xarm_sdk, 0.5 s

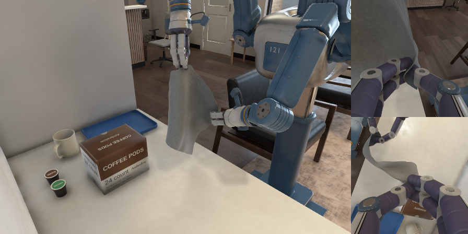R 678 -90 381, 18 24 -95, 85 44 27, 0, tips 0 -1 142, 12 5 146, -12 3 145. L 590 -19 198, -18 -88 -44, -98 22 -4, 0, tips 0 4 146, 12 -4 147, -12 -4 147. Camera 1153 421 595, -57 -66 -49, -75 66 -3
right.set_servo_cartesian([677.8, -90.2, 380.7, 164.0, -7.1, 119.4])
right.set_gripper_position(0)
right.move_thumb(0.0, -0.8, 142.1)
right.move_index(11.5, 5.1, 145.7)
right.move_middle(-11.5, 2.5, 144.6)
left.set_servo_cartesian([589.7, -19.2, 198.4, -175.2, -64.0, -106.9])
left.set_gripper_position(0)
left.move_thumb(0.0, 4.3, 145.7)
left.move_index(11.5, -3.7, 146.8)
left.move_middle(-11.5, -4.5, 147.1)

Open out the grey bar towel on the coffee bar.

right.set_servo_cartesian([697.6, -87.4, 356.9, 163.1, -2.9, 120.6])
right.move_thumb(0.0, 13.1, 133.3)
right.move_index(11.5, -11.0, 137.6)
right.move_middle(-11.5, -9.4, 137.6)
left.set_servo_cartesian([636.8, 70.4, 251.6, -166.1, -40.2, -101.1])
left.set_gripper_position(1)
left.move_thumb(0.0, -20.1, 130.5)
left.move_index(11.5, 15.3, 136.4)
left.move_middle(-11.5, 14.8, 136.9)
